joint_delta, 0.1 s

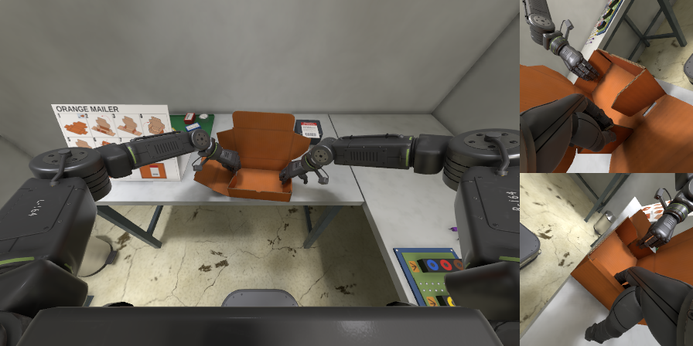R joints 89 39 -119 92 98 -34 -38, 523 -139 895, 12 -20 -97, 15 97 -19, 75, tips 13 1 105, 17 87 105, 3 89 105, -11 82 102, -23 75 91. L joints 77 34 -102 73 121 -42 -81, 578 107 900, 24 -3 -97, 10 99 0, 0, tips 12 -32 104, 20 -41 105, 5 -41 105, -9 -35 47, -18 -36 43. Torso joints 787. Base. Head 0 52. Camera 127 -1 1450, 62 0 -78, 0 -100 0

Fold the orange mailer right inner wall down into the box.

R485503511492510516475490t500511500i500500500m500499500r500504500l500502499 L492494501486504496491500t506462475i494520489m497519487r500500500l500500500 B500500500
